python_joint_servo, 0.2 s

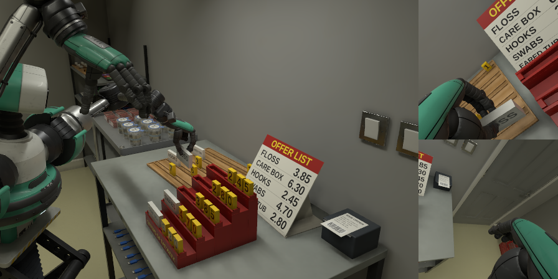R joints 137 45 -66 82 -93 115 -143, 455 -236 499, 0 0 -100, 100 0 0, 96, tips 15 -12 123, 21 106 124, 4 106 125, -13 107 122, -28 104 102. L joints 139 70 -113 123 71 -96 83, 472 313 198, -4 6 -100, -80 -60 -1, 9, tips 15 -34 124, 24 -58 125, 6 -58 125, -10 -42 56, -22 -42 51. Torso joints 217. Base. Camera 698 -833 660, -11 93 -34, 99 11 -1
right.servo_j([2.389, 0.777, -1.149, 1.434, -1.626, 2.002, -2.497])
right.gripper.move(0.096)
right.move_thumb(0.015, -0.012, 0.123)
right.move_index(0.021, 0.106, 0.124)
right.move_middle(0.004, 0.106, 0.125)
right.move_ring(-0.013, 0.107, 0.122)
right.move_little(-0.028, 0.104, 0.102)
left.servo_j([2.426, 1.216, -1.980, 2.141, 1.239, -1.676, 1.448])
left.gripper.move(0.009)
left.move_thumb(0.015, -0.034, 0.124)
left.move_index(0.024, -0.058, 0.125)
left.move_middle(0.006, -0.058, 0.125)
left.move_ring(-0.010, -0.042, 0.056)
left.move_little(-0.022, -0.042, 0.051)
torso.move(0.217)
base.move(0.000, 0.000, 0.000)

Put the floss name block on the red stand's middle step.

right.servo_j([2.394, 0.774, -1.148, 1.428, -1.626, 2.005, -2.499])
left.servo_j([2.411, 1.028, -1.968, 2.094, 1.314, -1.674, 1.565])
left.gripper.move(0.000)
left.move_thumb(0.017, -0.048, 0.120)
left.move_index(0.022, -0.051, 0.123)
left.move_middle(0.005, -0.051, 0.122)
left.move_ring(-0.011, -0.042, 0.056)
left.move_little(-0.021, -0.041, 0.052)
torso.move(0.215)
